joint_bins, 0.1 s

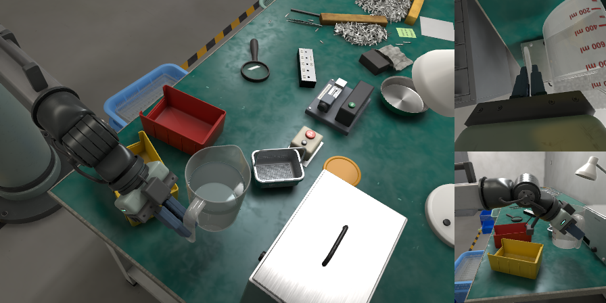R joints 89 94 170 177 16 -47 -17, 114 -1004 165, 22 -73 -65, 97 24 6, 10. Camera -47 -1211 777, 44 36 -82, 70 -71 6

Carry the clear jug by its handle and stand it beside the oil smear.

126 132 127 127 127 125 130 0
